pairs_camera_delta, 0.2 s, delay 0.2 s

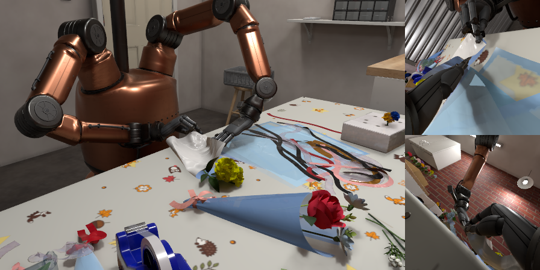R -10 -5 1061, 89 46 -2, 41 -81 -41, 0, tips 11 36 105, 14 43 105, 6 37 57, -8 35 51. L 86 53 1040, -6 95 31, 79 -14 60, 25, tips 46 -87 62, 22 -120 81, 3 -129 85, -15 -121 82. Camera 1148, 1 -94 -35

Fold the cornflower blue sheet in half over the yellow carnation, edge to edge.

R: position x=+1 y=+3 z=+2 rotation rx=-0.3 ry=-0.4 rz=+1.1 thumb thumb_x=+2 thumb_y=+9 thumb_z=-2 index index_x=+1 index_y=-8 index_z=-3 middle middle_x=+0 middle_y=+0 middle_z=+1 ring ring_x=+0 ring_y=+0 ring_z=+0 | L: position x=+0 y=+1 z=+1 rotation rx=+0.5 ry=+0.1 rz=-0.5 grip=-3 thumb thumb_x=+0 thumb_y=+0 thumb_z=+0 index index_x=+0 index_y=+0 index_z=-1 middle middle_x=-1 middle_y=+6 middle_z=+6 ring ring_x=+0 ring_y=+1 ring_z=+1
